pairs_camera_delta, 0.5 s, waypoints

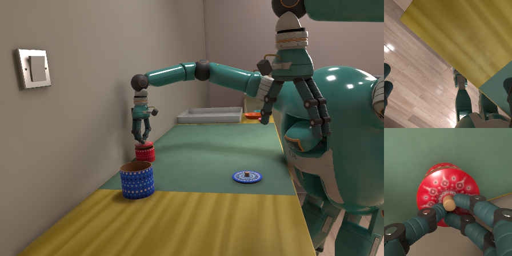R -207 48 1213, 2 99 15, -46 15 -88, 1, tips 0 -10 145, 12 14 147, -12 2 144. L 201 -10 590, 6 97 22, -47 -16 87, 126, tips 0 75 145, 12 -74 147, -12 -74 147. Base. Camera 1268, -6 -97 -22

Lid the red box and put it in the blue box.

R: position x=+1 y=+14 z=+4 grip=-1 thumb thumb_x=+0 thumb_y=+8 thumb_z=-3 index index_x=+0 index_y=-11 index_z=-4 middle middle_x=+0 middle_y=+0 middle_z=+0 | L: position x=+0 y=+0 z=+0 | base forward=+0 left=+0 turn_left=+0.0
